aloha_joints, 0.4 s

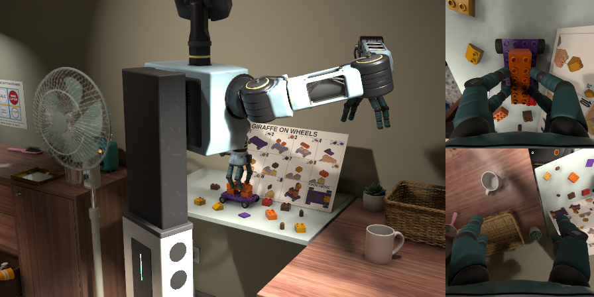R joints 112 52 -99 95 -76 98 132, 490 -256 388, 0 0 -100, 0 100 0, 112, tips 19 -66 131, 19 66 131, -19 66 131, -19 -66 131. L joints 81 53 -116 108 -107 61 78, 404 224 74, 0 0 -100, 95 30 0, 25, tips 19 20 130, 19 -20 131, -19 -20 131, -19 21 130. Torso joints 765. Base. Camera -842 -1188 721, 61 75 -26, 77 -64 0
[1.408, 0.924, -2.021, 1.882, -1.872, 1.056, 1.368, 0.22, 0.019, 0.020, 0.130, 0.019, -0.020, 0.131, -0.019, -0.020, 0.131, -0.019, 0.021, 0.130, 1.963, 0.916, -1.729, 1.650, -1.322, 1.706, 2.303, 1.00, 0.019, -0.066, 0.131, 0.019, 0.066, 0.131, -0.019, 0.066, 0.131, -0.019, -0.066, 0.131, 0.765, 0.000, 0.000, 0.000]

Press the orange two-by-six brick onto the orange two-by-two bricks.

[1.374, 0.898, -2.026, 1.832, -1.879, 1.025, 1.356, 0.09, 0.019, -0.005, 0.119, 0.020, 0.020, 0.107, -0.018, 0.019, 0.107, -0.018, -0.018, 0.107, 1.959, 0.903, -1.730, 1.632, -1.322, 1.706, 2.298, 1.00, 0.019, -0.066, 0.131, 0.019, 0.066, 0.131, -0.019, 0.066, 0.131, -0.019, -0.066, 0.131, 0.764, 0.000, 0.000, 0.000]
